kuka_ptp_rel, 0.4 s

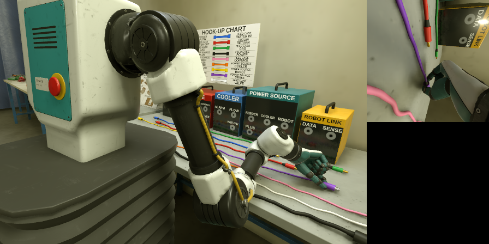R joints 8 19 92 -32 -66 2, 455 -494 15, -15 -75 -65, 98 -19 0, 2, tips 15 36 124, 15 61 126, 7 44 65, -9 41 57, -21 41 52. Torso joints 319. Base. Camera -285 -423 377, 81 51 -28, 54 -84 3

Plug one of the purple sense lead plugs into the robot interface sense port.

PTP_REL {A1 -2.89, A2 2.23, A3 6.66, A4 1.64, A5 3.40, A6 -11.40}
GRIP(0.0)
SET_thumb({thumb_x -2.9, thumb_y -18.5, thumb_z 11.6})
SET_index({index_x -4.9, index_y 16.5, index_z 11.8})
SET_middle({middle_x 0.1, middle_y 1.2, middle_z -3.2})
SET_ring({ring_x -1.0, ring_y 0.8, ring_z -1.1})
SET_little({little_x -0.4, little_y 1.1, little_z -2.2})
